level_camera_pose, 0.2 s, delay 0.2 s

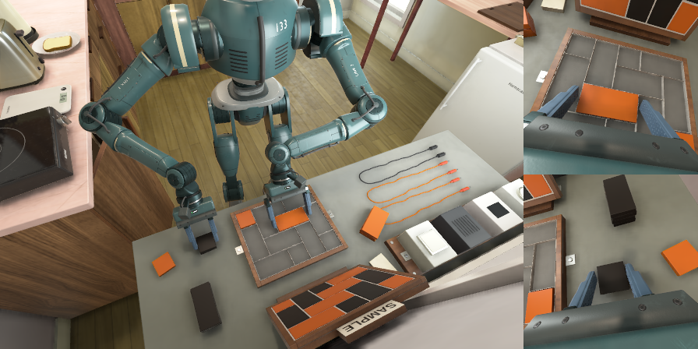R -157 710 259, 25 77 -59, -92 0 -39, 52. L 101 707 335, 25 76 -60, -93 0 -38, 109. Base. Camera 739, 1 82 57, 100 -1 0
R461677315525577441408500461052 L525677334525576440407500462109 B500500500

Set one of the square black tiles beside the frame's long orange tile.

R461676315525577441408500461040 L525675334524576440407500462110
